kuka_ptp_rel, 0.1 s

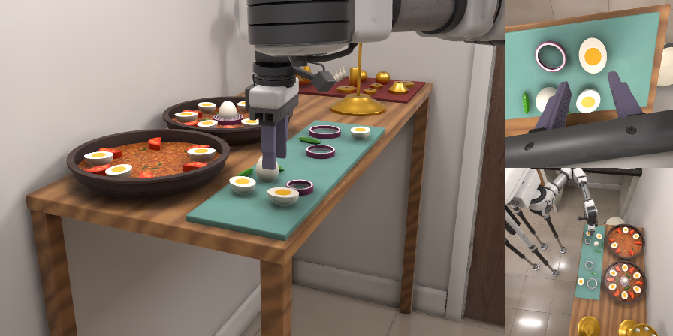R joints -78 94 96 140 -88 -83 -75, 553 48 90, 1 0 -100, -23 97 0, 48. Torso joints 677. Base. Camera 75 839 411, 52 -78 -35, -84 -54 -2

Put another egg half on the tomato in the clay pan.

PTP_REL {A1 -1.05, A2 -0.23, A3 0.79, A4 0.98, A5 0.90, A6 0.31, A7 1.72}
